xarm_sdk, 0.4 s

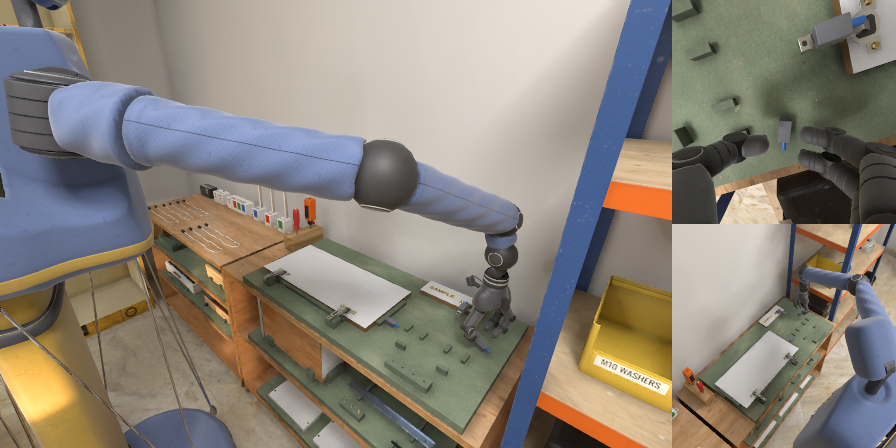R 889 -628 73, 0 0 -100, 98 -17 0, 34, tips 0 -29 159, 15 27 160, -15 28 160. Base. Camera 133 -1008 751, 51 76 -40, 83 -56 -1
arm.set_servo_cartesian([888.6, -628.0, 72.7, -180.0, -0.1, 80.0])
arm.set_gripper_position(188)
arm.move_thumb(0.0, -28.8, 158.8)
arm.move_index(15.2, 27.4, 160.1)
arm.move_middle(-15.2, 27.6, 159.9)
base.move(0.0, 0.0, 0.0)

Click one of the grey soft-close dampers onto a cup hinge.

arm.set_servo_cartesian([889.9, -628.7, 37.3, -179.9, -0.1, 79.5])
arm.set_gripper_position(167)
arm.move_thumb(0.0, -26.8, 158.8)
arm.move_index(15.2, 25.4, 160.1)
arm.move_middle(-15.2, 25.6, 159.9)
